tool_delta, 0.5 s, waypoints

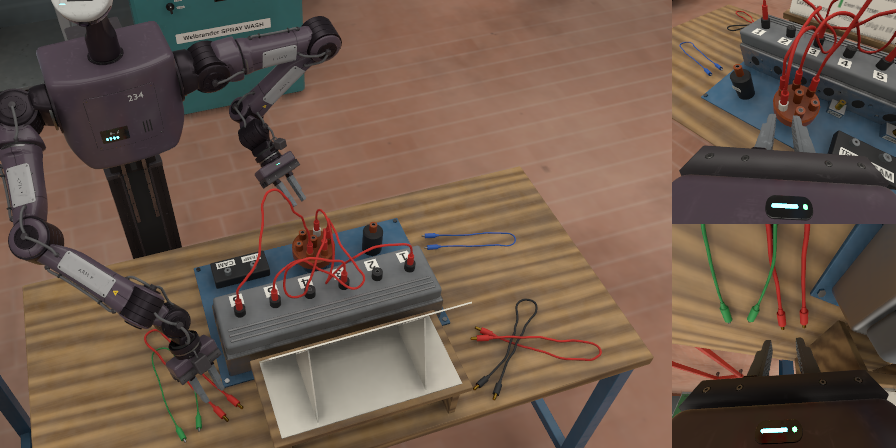R -272 1514 797, 36 86 -36, 70 1 71, 34. L -93 1436 1323, 55 59 -59, -73 0 -69, 23. Base. Camera 1590, 1 76 65, 100 -1 0

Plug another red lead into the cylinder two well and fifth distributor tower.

R503499507501500502500 L500500500 B500500500
